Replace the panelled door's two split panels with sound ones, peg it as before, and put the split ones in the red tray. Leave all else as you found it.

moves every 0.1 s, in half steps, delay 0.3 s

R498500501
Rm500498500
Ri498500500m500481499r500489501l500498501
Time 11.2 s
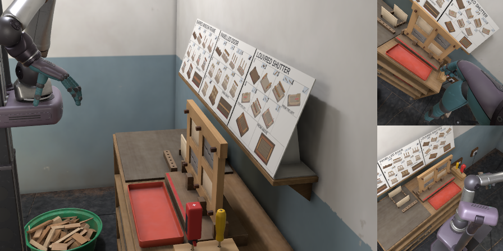C521 R405596561500600500596500528096t515488623i521606624m504606625r487607622l472604602e382515631

Ri496500500m500456485r500458494l502476507
Ri495500500m502446462r502437467l506446496
Rm502461457r503451448l507440468
Ri498500500m502484471r502479458l505464455
Rl501490466
Rm500499494
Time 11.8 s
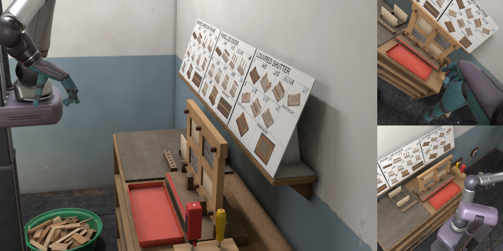C521 R404596560500600500596500528075t515488623i517605624m505552598r489548601l476560605e382515631

Rt500501500i500499500m500500495r500501495l500501494
R506504510497500503500t500512501i500489501
R517514523492500509500t500515501i500487501
R533530545486502517500t500514501i500485501
R547546565481504527500t500513500i500486500
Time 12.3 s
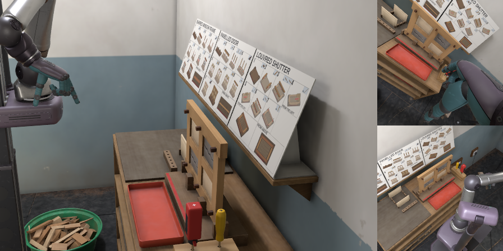C521 R404596561500600500596500528069t515489623i515604624m506544575r490540568l478539561e382515632

R560558580476504531500t500513500i500487500
R567564588472506532500t500513500i500488500
R571570589469506529500t500511500i500488500
R574574590467508523500t500509500i500490500
R578578586465508514500t500508500i500495500
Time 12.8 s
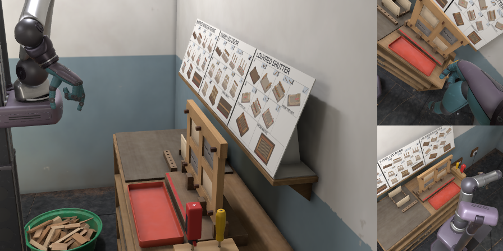C521 R414606573482598487595521524032t515514624i515578625m506544574r490540566l478539560e376511645

R580580582461508504500t500502500i500497500
R582582578461508494500i499500500
R580584576461506488500t500505499i500493499m500500499r500500499l500500499
R582580575466504482500t500501500i500499500m501500500r501500500l501500500
R583574576472502476500t501507499i501494499m500500499r500500499l501500499
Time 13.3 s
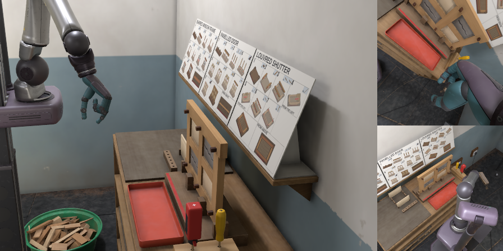C521 R428620588470590468593535512018t515524625i516569625m506544574r490540566l478539560e375511653

R584562578481500471500t500499500i500502500m500500501r500500501l500500501
R583550579491496465500t500499500
R578538576501494465500
R572526573510492463500
R565516568514490461500
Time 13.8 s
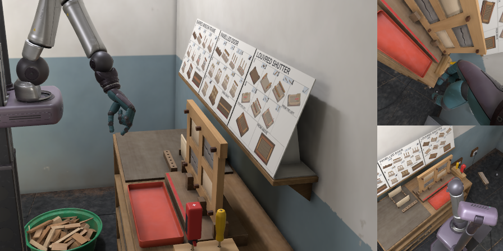C521 R448637605484585449598521504014t515526624i516566625m506544574r490540566l479539560e389515660

R560512564516486460500
R552508558518484459500
R545508553519480460500
R537508547520478459500
R529506541520476459500e531532416
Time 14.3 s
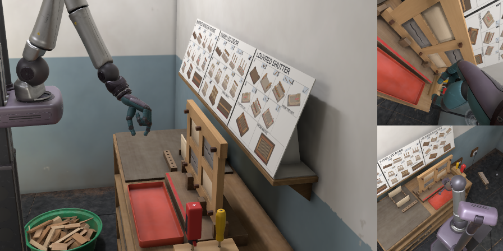C521 R461641618508589455599497511015t515526624i516567625m506544575r490540567l478539560e393517646

R521506534522474461500
R515504527522472461500
R511504525523472462500
R509504523523472462500
R509504523523472462500
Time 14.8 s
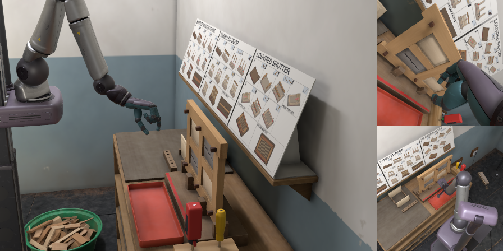C521 R470643629539587471591467524015t515526624i516567625m506544575r490540567l478539560e399523630

R509504523523474462500
R508504525523478462500
R508504528523480462500
R509502529524484461500
R509500532524486461500
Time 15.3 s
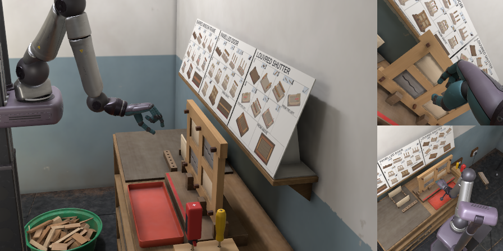C521 R474643635565576494573440533015t515526624i516567625m506544575r490540567l478539560e407536614

R509498535523490459500
R507498536523492459500
R510498539523494459500e539604462
R512496539523496459500
R521494543523496459500e533608477
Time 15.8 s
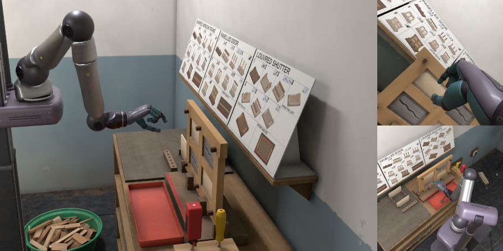C521 R477642643584552515547416527015t515526624i516567625m506544575r490540567l478539560e415554603

R527492548523498459500e526612475
R537490553523500459500e518622474
R545486556524502461500e511630475
R547486552521504466500e504622480
R542484543516504473500
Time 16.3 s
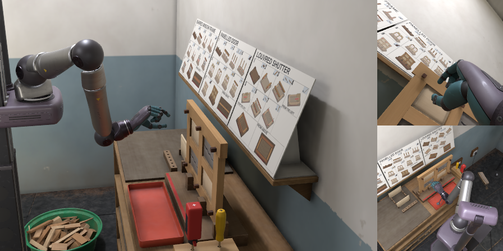C521 R482640652594526523523404514015t515526624i516567625m506544575r490540567l478539560e422577597

R529488528511504482500
Re495542491
R502498506502500496500
hold
hold
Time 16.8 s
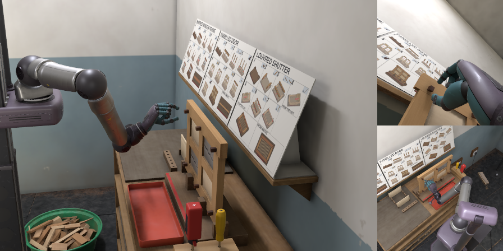C521 R491637661597502522502400501015t515526624i516567625m506544575r490540567l478539560e423594595

R498498501
hold
hold
R497496500
hold
hold
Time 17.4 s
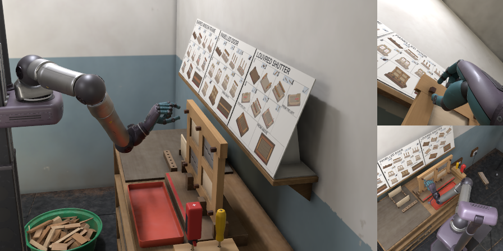C521 R491637661597502522502400501015t515526624i516567625m506544575r490540567l478539560e422596594

hold
R507498502t500501500
R521496503t500504499i500497499m500500499r500500499l501500499
R529496504t500503500i500497500
R534498506i500498500
R529498507t500506499i500495499m500500498r500500498l500500498
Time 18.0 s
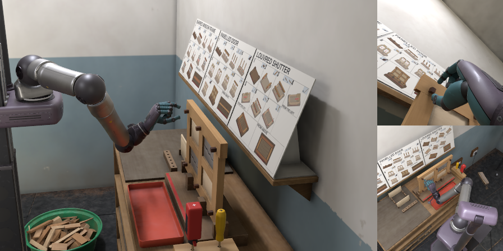C521 R492637661597502522502400501013t515527624i516567625m506544574r490540566l479539560e422596594

R524498506t500501500i499500500m500500501r499500500l500500501
R514498504t500504499i500497499m500500499r500500499l500500499
R507498502t500499501i500501501m500500501r500500501l500500501
Rt500503499i500497499m500500499r500500499l500500499
R498498501t500497501i500503501m500500501r500500501l500500501
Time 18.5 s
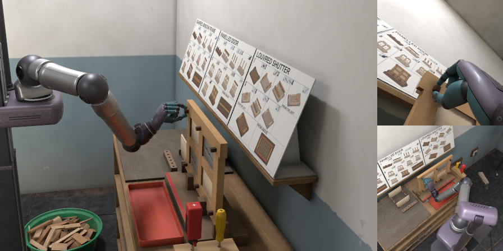C521 R498636662597502522502400501006t515532623i515563624m507544573r490540565l479539559e424596596

Ri500502501
hold
hold
Rt500505500i500495500
hold
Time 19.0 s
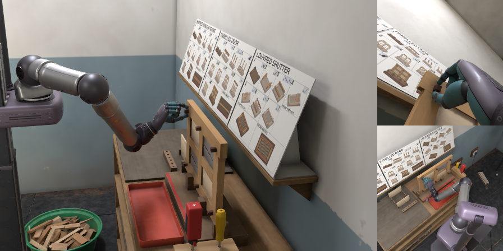C521 R499636662597502522502400501009t515530624i516565626m507543574r490540566l479539559e424596596

Rt500505500i500494500
Rt500504500i501494500
Rt500501499i500498499
Rt500505498i501494497m500500499r500500499l500500499
Rt501509497i502490496m500500497r500500497l501500497
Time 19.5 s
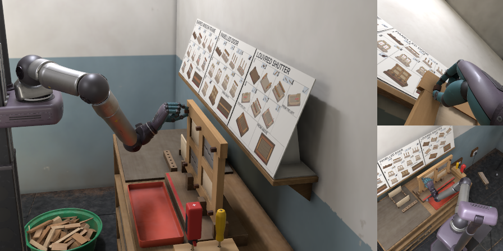C521 R499636662597502522502400501002t515534625i516560626m507543574r490540566l479539559e424596596

Rt501511497i502489497
R496498501m500500497r500500497l501501497
R485498497m500500497r500500497
R474498494i501489496m500500497r500500497l500500498
R464500491m500500497r500500497l500500498
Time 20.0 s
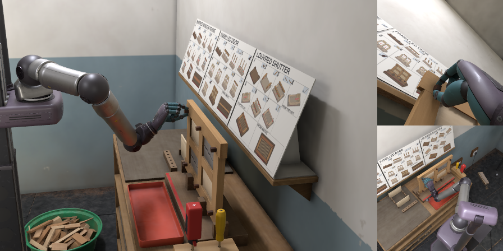C521 R499636662597502522502400501001t515535624i516559626m507544571r490540563l479539556e424596596

R458498491
R453500490i502490496m500500497r500501497l500501498e483502477
R444502490500500503500e469508466
R436508489499498514500m500500497l500501498e454506452
R431516493496494527500i501490497m500501498r500501499
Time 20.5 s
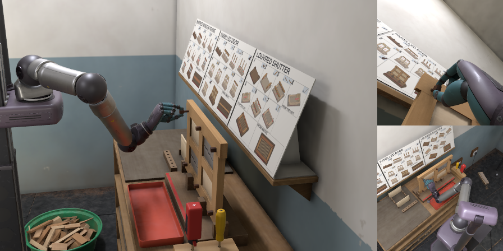C521 R491636660597502522502400501001t515535624i516558625m507544566r490540558l479540553e422595594

R439524499493492538500
R456530506492492543500
R475532514491492545500m500500499r499501499l500501499
R489534518490492547500
R496534520490490547500
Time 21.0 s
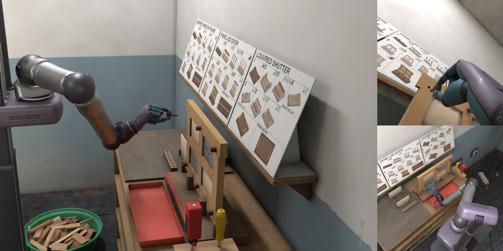C521 R480641660595521525520402504002t515535624i516558625m507545563r490541557l478541551e414591586

R500534521489490549500e495432510
R502536524488492547500e507430523
R502538527488492547500e515424537
R506540532486494546500
R509542535486496546500
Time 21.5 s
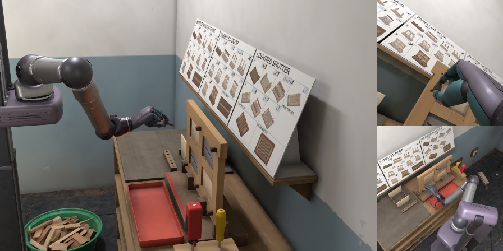C521 R479650664580553528551415513001t515535624i516558625m507545563r490542556l478542551e413578588

R512544539485498547500
R516548544485498547500
R520550548485500547500
R523554552485502547500
R523556554485502547500
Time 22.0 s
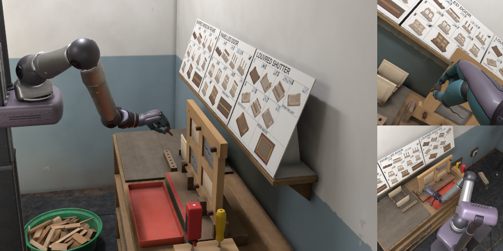C521 R480660671557579524575438522001t515535624i516558625m507545563r490542556l478542551e419566599

R524558556485504547500
R522566557484504545500
R522574557484506545500
R518588555482506541500
R516594550483508538500
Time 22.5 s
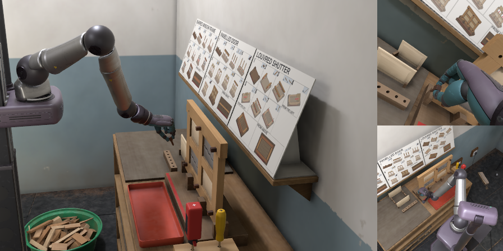C521 R484674681528595514592470526001t515535624i516558625m507545563r490542556l478542551e429559619

R510586539483508530500e535526628
R505566527487508522500
R500538516492504512500
hold
hold
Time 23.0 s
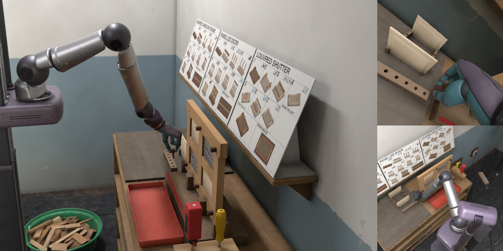C521 R487692691503600502597497523001t515535624i516558625m507545563r490542556l478542551e438563646

R499500498
hold
hold
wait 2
R500500497
R499500496
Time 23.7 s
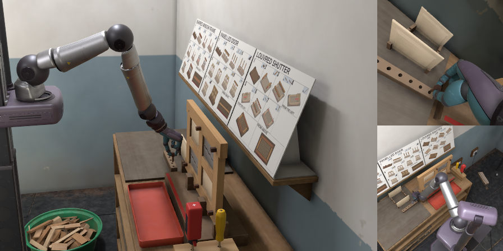C521 R487695691500600500597500523001t515535624i516558625m507545563r490542556l478542551e438564650

hold
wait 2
R499508498
R500520497
R500528497
R497530497
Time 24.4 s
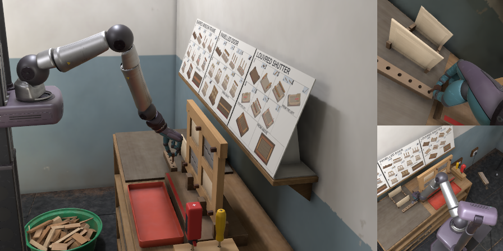C521 R487695691500600500597500523001t515535624i516558625m507545563r490542556l478542551e438564649

R497530497
R496532498
R499532498
R497532500
R499522498
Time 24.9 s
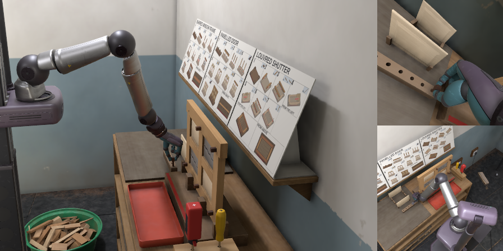C521 R487702691500600500597500523001t515535624i516558625m507545563r490542556l478542551e440570648

R497512500
hold
hold
hold
Rt501505498i501495498
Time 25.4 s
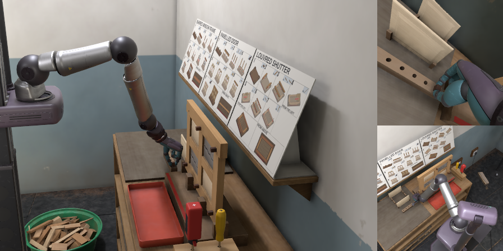C521 R487706691500600500597500523001t515535624i516559625m507545563r490542556l478542551e442574648

Rt501500500i500499500
Rt500498500i500502500
R499498498t500496500i500504500
Rt500491500i500508499m500500502r500499502l500499501
Rm500497504r501497503l501497503
